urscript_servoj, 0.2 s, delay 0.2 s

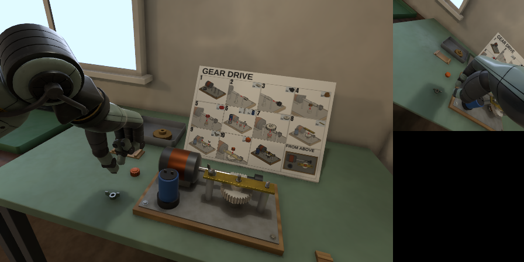R joints 64 3 117 27 -92 -41, 370 -354 121, 1 -2 -100, 96 -27 2, 0, tips 20 44 148, 21 71 149, 8 52 89, -13 48 79. Torso joints 720. Camera -3 -504 410, 88 -4 -47, -1 -100 7
servoj([1.1176, 0.0520, 2.0456, 0.4713, -1.6055, -0.7172])
rq_move(255)
set_thumb([0.020, 0.044, 0.148])
set_index([0.021, 0.071, 0.149])
set_middle([0.008, 0.052, 0.089])
set_ring([-0.013, 0.048, 0.079])
set_torso([0.720])

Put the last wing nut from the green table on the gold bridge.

servoj([1.1108, -0.0016, 1.8940, 0.4736, -1.4413, -0.7984])
rq_move(250)
set_thumb([0.020, 0.041, 0.149])
set_index([0.022, 0.072, 0.150])
set_middle([0.007, 0.052, 0.089])
set_ring([-0.013, 0.048, 0.080])
